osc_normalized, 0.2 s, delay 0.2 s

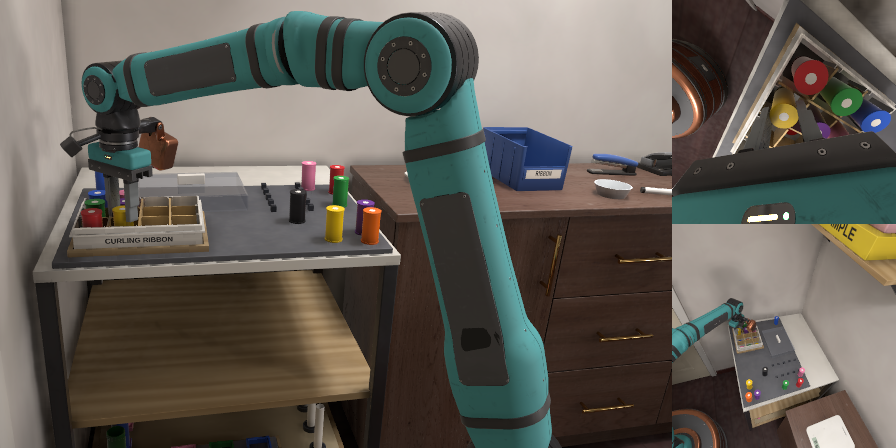R 685 402 80, 0 0 -100, 86 50 0, 34. Camera -419 592 481, 81 -47 -35, -48 -88 6

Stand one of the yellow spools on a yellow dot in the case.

[-0.002, 0.003, -0.003, 0.000, 0.003, 0.000, 0.09]
